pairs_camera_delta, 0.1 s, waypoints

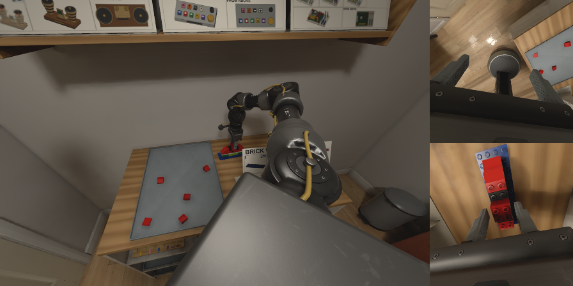R 117 10 899, 0 75 66, -24 -64 73, 46. L -544 105 194, 0 75 66, 58 -54 61, 110. Base. Head -54 41. Camera 691, 0 -75 -66

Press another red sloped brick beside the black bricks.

R: position x=-1 y=-17 z=-15 rotation rx=-0.2 ry=-0.3 rz=-0.3 | L: position x=+0 y=+0 z=+1 | base forward=+0 left=+0 turn_left=+0.0 | head pan=+0.1 tilt=+0.0
